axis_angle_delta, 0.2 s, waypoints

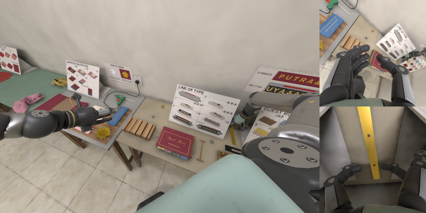R 302 -743 28, 1 2 -100, 73 68 2, 39, tips 0 -33 130, 23 98 133, 0 24 131, -23 101 129. L 525 22 361, 41 -68 -60, -41 -73 55, 16, tips 0 18 144, 23 -16 147, 0 -16 147, -23 -16 146. Base. Head -26 46. Camera 126 -37 755, 62 -30 -72, -44 -90 0

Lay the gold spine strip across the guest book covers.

right position: 0.0 0.1 0.0; gripper: 3.7; thumb: 0.0 0.3 -0.1; index: 0.0 0.4 -0.4; middle: 0.0 0.0 0.0; ring: 0.0 0.1 -0.1
left position: 0.0 0.0 0.0; gripper: 1.7; thumb: 0.0 0.1 0.0; index: 0.0 0.0 0.0; middle: 0.0 -0.1 0.0; ring: 0.0 0.0 0.0
base: 0.0 0.0 0.0
head: 0.1 0.0
